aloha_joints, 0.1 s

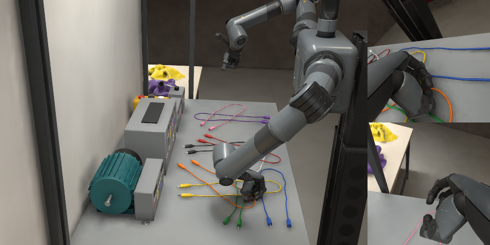R joints 44 122 -58 123 -105 73 -38, 408 -474 202, 36 5 -93, -28 -94 -16, 10, tips 17 28 108, 26 65 109, 6 44 75, -13 40 67. L joints 47 90 -94 101 -58 68 49, 279 332 -1, -12 6 -99, 69 72 -4, 0, tips 18 -36 108, 24 -50 110, 6 -44 75, -13 -40 67. Torso joints 729. Base. Camera 388 1640 847, 9 -91 -40, -99 -11 1
[0.823, 1.573, -1.642, 1.764, -1.015, 1.184, 0.858, 0.00, 0.018, -0.036, 0.108, 0.024, -0.050, 0.110, 0.006, -0.044, 0.075, -0.013, -0.040, 0.067, 0.772, 2.122, -1.017, 2.139, -1.837, 1.277, -0.669, 0.10, 0.017, 0.028, 0.108, 0.026, 0.065, 0.109, 0.006, 0.044, 0.075, -0.013, 0.040, 0.067, 0.729, 0.000, 0.000, 0.000]

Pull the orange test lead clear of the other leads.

[0.821, 1.569, -1.644, 1.762, -1.015, 1.183, 0.858, 0.01, 0.020, -0.048, 0.101, 0.023, -0.037, 0.100, 0.006, -0.044, 0.072, -0.013, -0.040, 0.065, 0.773, 2.122, -1.016, 2.140, -1.837, 1.278, -0.670, 0.10, 0.018, 0.029, 0.108, 0.025, 0.065, 0.109, 0.006, 0.044, 0.074, -0.013, 0.040, 0.067, 0.728, 0.000, 0.000, 0.000]
